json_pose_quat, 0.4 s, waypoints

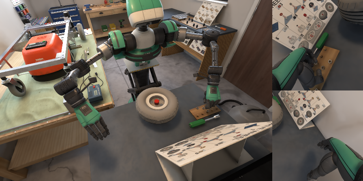R 583 -436 194, 0 0 -100, 89 46 0, 95, tips 15 -8 124, 21 102 126, 4 102 125, -12 103 122, -27 100 104. L 586 193 41, 1 -1 -100, -85 53 -1, 12, tips 17 -28 107, 17 -66 108, 6 -43 74, -10 -40 66, -21 -40 59. Base. Camera 939 -349 690, -70 20 -69, 34 94 -7
{"right": {"position": [0.583, -0.436, 0.194], "rotation": [0.001, 0.519, 0.855, 0.001], "gripper": 0.095, "thumb": [0.015, -0.008, 0.124], "index": [0.021, 0.102, 0.126], "middle": [0.004, 0.102, 0.125], "ring": [-0.012, 0.103, 0.122], "little": [-0.027, 0.100, 0.104]}, "left": {"position": [0.586, 0.193, 0.041], "rotation": [0.003, -0.484, 0.875, -0.005], "gripper": 0.012, "thumb": [0.017, -0.028, 0.107], "index": [0.017, -0.066, 0.108], "middle": [0.006, -0.043, 0.074], "ring": [-0.010, -0.040, 0.066], "little": [-0.021, -0.040, 0.059]}, "base": [0.000, 0.000, 0.000]}

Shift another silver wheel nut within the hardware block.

{"right": {"thumb": [0.015, -0.009, 0.124], "index": [0.021, 0.102, 0.125], "little": [-0.028, 0.102, 0.104]}, "left": {"position": [0.588, 0.192, 0.007], "thumb": [0.017, -0.027, 0.107]}}
